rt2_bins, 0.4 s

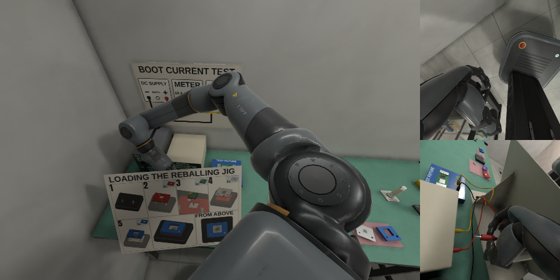R 493 -171 905, 6 1 -100, -98 -16 -6, 0, tips 16 34 108, 25 56 109, 6 44 66, -13 42 58. L 102 225 724, -66 -65 -39, 0 -52 85, 29, tips 17 -15 108, 27 -77 109, 6 -44 75, -13 -40 67. Base. Head -43 45. Camera 110 -56 1447, 52 -49 -70, -68 -73 0

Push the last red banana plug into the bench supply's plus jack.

0 134 134 122 124 126 133 255 128 128 128 128 128 128 128 128 128 128 128 128 128 128 128 128 128 128 178 128 128 128 128 128 128 128 128 128 128 128 128 128 128 128 128 128
